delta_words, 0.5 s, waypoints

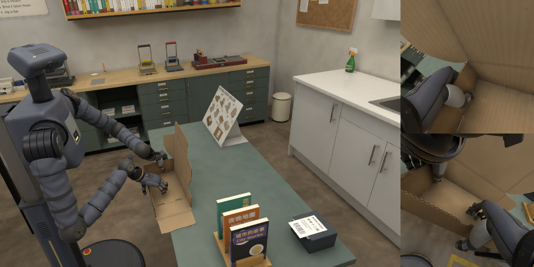R -280 845 1007, -6 99 11, 96 2 28, 76, tips 15 1 124, 21 91 126, 4 94 123, -12 86 122, -28 88 109. L -247 842 1176, 13 99 -1, -38 4 -92, 4, tips 22 -39 123, 20 -65 125, 4 -51 125, -13 -54 121, -27 -56 109. Base. Camera 1664, -3 47 88, 100 6 0

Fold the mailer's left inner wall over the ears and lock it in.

R left 1 down 12 near 2 tipnear 1 tipleft 2 close 2t500501500i500500500m500497502r500500500l500501500 L right 1 up 1 near 1 tipaway 0 open 10t499505500i500495500m500494500r500494500l500494500 B500500500
